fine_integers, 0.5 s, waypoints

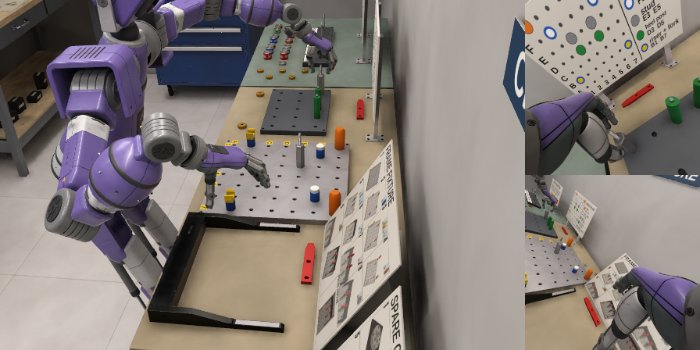R 388 -383 243, 14 10 -99, 81 56 17, 96, tips 15 -12 123, 21 106 124, 4 106 125, -13 107 122. L 500 580 94, 0 0 -100, -100 0 0, 39, tips 15 -20 125, 24 -74 126, 6 -73 126, -10 -40 66. Base. Camera 626 -1335 924, -15 82 -55, 99 15 -6
38807,-38311,24288,14145,27051,2350,9600,1501,-1214,12303,2109,10576,12420,396,10642,12529,-1254,10683,12158,50008,58040,9358,22179,-22247,-11,3864,1532,-1986,12452,2371,-7360,12562,599,-7339,12557,-991,-4023,6557,0,0,0

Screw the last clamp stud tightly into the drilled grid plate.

38781,-38320,24330,14143,27044,2356,9600,1492,-1200,12307,2113,10562,12425,393,10631,12533,-1256,10665,12164,49986,58053,7438,22189,-22263,-3,2647,1538,-2612,12454,2371,-6572,12565,598,-6610,12559,-989,-4011,6530,-17,13,0
